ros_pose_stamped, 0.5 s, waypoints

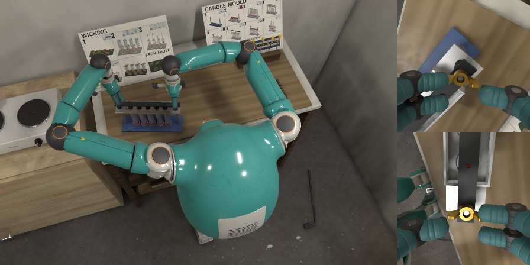R 337 110 1073, 0 1 -100, 98 -20 0, 26, tips 0 -22 130, 12 21 131, -12 21 131. L 416 350 1078, 1 0 -100, 93 36 1, 26, tips 0 22 129, 12 -21 131, -12 -21 131. Base. Camera -417 200 2193, 46 -11 -88, -27 -96 -2
right_pose: {position: {x: 0.3368, y: 0.1103, z: 1.0731}, orientation: {x: -0.776, y: -0.631, z: -0.005, w: 0.005}}
right_gripper: {position: 0.0256}
right_thumb: {thumb_x: 0.0000, thumb_y: -0.0219, thumb_z: 0.1296}
right_index: {index_x: 0.0115, index_y: 0.0209, index_z: 0.1310}
right_middle: {middle_x: -0.0115, middle_y: 0.0207, middle_z: 0.1307}
left_pose: {position: {x: 0.4159, y: 0.3501, z: 1.0777}, orientation: {x: 0.564, y: 0.826, z: 0.002, w: 0.003}}
left_gripper: {position: 0.0262}
left_thumb: {thumb_x: 0.0000, thumb_y: 0.0222, thumb_z: 0.1291}
left_index: {index_x: 0.0115, index_y: -0.0212, index_z: 0.1306}
left_middle: {middle_x: -0.0115, middle_y: -0.0211, middle_z: 0.1305}
base: {forward: 0.0000, left: 0.0000, turn_left: 0.000}

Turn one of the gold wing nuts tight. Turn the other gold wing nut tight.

right_pose: {position: {x: 0.3374, y: 0.1082, z: 1.0688}, orientation: {x: -0.332, y: -0.943, z: -0.008, w: 0.001}}
right_gripper: {position: 0.0254}
right_index: {index_x: 0.0115, index_y: 0.0207, index_z: 0.1311}
right_middle: {middle_x: -0.0115, middle_y: 0.0206, middle_z: 0.1306}
left_pose: {position: {x: 0.4138, y: 0.3511, z: 1.0725}, orientation: {x: 0.034, y: 0.999, z: -0.002, w: 0.004}}
left_gripper: {position: 0.0260}
left_thumb: {thumb_x: 0.0000, thumb_y: 0.0216, thumb_z: 0.1292}
left_index: {index_x: 0.0115, index_y: -0.0219, index_z: 0.1308}
left_middle: {middle_x: -0.0115, middle_y: -0.0216, middle_z: 0.1307}
base: {forward: -0.0001, left: -0.0002, turn_left: 0.000}
